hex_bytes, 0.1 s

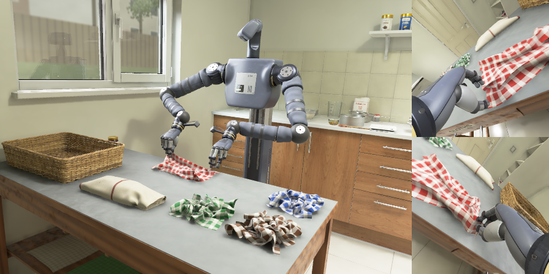R -167 421 1539, -9 98 -15, -48 -18 -86, 0, tips 20 51 120, 26 61 127, 5 39 118, -10 43 56, -22 42 51. L 62 422 1384, -13 96 -24, 47 27 84, 39, tips 15 -19 125, 23 -73 126, 7 -73 125, -10 -40 66, -21 -39 60. Base. Camera 463, 1 21 98, 100 -4 0

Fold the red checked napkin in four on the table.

8097DD808800800800FFF80080080080080080080080080080080080080080080080D7B880B800800800985800800800800800800800800800800800800800800800800800800
